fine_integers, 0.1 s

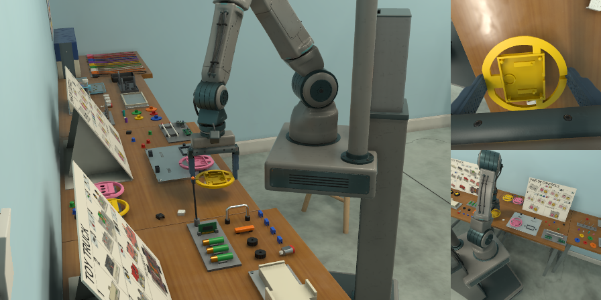R 290 299 61, 0 1 -100, 91 42 0, 102. Base. Camera -94 1601 674, 24 -90 -37, -97 -25 -3
29001,29858,6050,-16904,-26437,-73,10244,0,0,0

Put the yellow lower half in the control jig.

31392,25853,7039,-16673,-26584,-70,9261,2,-1,-2
